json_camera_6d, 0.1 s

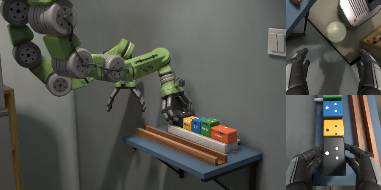R 149 92 1876, 31 94 -16, -80 16 -58, 44, tips 18 -29 145, 18 31 146, -18 31 146, -18 -29 146. L -71 54 2045, 2 97 24, -99 -1 11, 126, tips 18 74 147, 18 -74 147, -18 -74 147, -18 74 147. Base. Camera 614, -2 -97 -25
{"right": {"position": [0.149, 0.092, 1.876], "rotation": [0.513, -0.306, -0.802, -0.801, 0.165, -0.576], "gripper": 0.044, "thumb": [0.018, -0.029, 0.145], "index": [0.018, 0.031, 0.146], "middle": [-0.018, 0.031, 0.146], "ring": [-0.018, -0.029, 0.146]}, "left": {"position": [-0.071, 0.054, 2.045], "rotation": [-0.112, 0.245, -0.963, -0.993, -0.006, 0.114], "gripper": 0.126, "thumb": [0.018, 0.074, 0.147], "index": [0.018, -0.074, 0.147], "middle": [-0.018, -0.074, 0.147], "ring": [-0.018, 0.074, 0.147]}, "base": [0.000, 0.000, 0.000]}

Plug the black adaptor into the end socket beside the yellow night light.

{"right": {"position": [0.148, 0.091, 1.876], "rotation": [0.514, -0.306, -0.801, -0.800, 0.165, -0.576], "gripper": 0.032, "thumb": [0.018, -0.030, 0.145], "index": [0.018, 0.031, 0.147], "middle": [-0.018, 0.031, 0.147], "ring": [-0.018, -0.029, 0.147]}, "left": {"position": [-0.071, 0.054, 2.045], "rotation": [-0.112, 0.244, -0.963, -0.993, -0.007, 0.114], "gripper": 0.126, "thumb": [0.018, 0.074, 0.147], "index": [0.018, -0.074, 0.147], "middle": [-0.018, -0.074, 0.147], "ring": [-0.018, 0.074, 0.147]}, "base": [0.000, 0.000, 0.000]}
